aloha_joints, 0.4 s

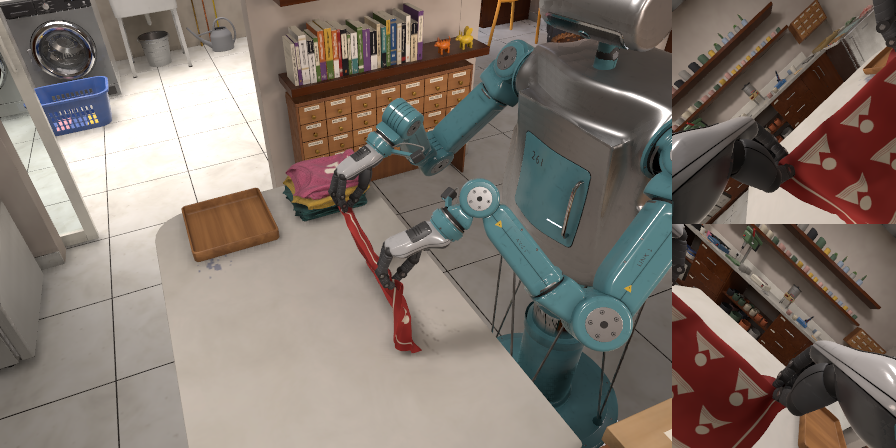R joints 39 18 -24 122 12 -95 30, 533 -159 223, 24 5 -97, 97 5 24, 0, tips 15 45 122, 22 56 125, 4 52 124. L joints 46 16 -41 117 7 -95 43, 533 83 208, 24 -5 -97, -97 5 -25, 0, tips 15 -45 122, 19 -57 125, 4 -55 124. Torso joints 322. Base. Camera 833 735 899, -23 -76 -61, -94 34 -7
[0.803, 0.277, -0.715, 2.041, 0.120, -1.658, 0.758, 0.00, 0.015, -0.045, 0.122, 0.019, -0.057, 0.125, 0.004, -0.055, 0.124, 0.678, 0.321, -0.416, 2.134, 0.206, -1.664, 0.518, 0.00, 0.015, 0.045, 0.122, 0.022, 0.056, 0.125, 0.004, 0.052, 0.124, 0.322, 0.000, 0.000, 0.000]

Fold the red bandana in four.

[0.810, 0.262, -0.710, 1.905, 0.138, -1.561, 0.737, 0.00, 0.019, -0.066, 0.111, 0.020, -0.040, 0.117, 0.005, -0.050, 0.121, 0.690, 0.307, -0.422, 1.991, 0.210, -1.565, 0.493, 0.00, 0.019, 0.067, 0.111, 0.020, 0.036, 0.116, 0.005, 0.046, 0.121, 0.322, 0.000, 0.000, 0.000]
